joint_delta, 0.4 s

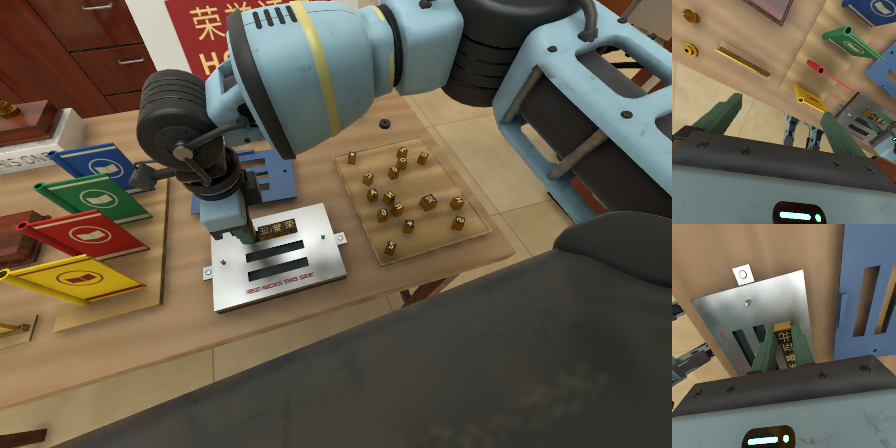R joints 131 6 -101 94 -83 79 1, 459 41 52, 1 0 -100, 100 -7 1, 22. L joints 152 65 -96 108 -71 106 -123, 450 350 233, 0 0 -100, 20 -98 0, 110. Torso joints 336. Base. Head -20 58. Camera 202 -24 421, 49 -18 -85, -35 -94 0

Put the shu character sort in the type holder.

R491508491510488491503495 L500500500500500500501500 B500500500 E500500
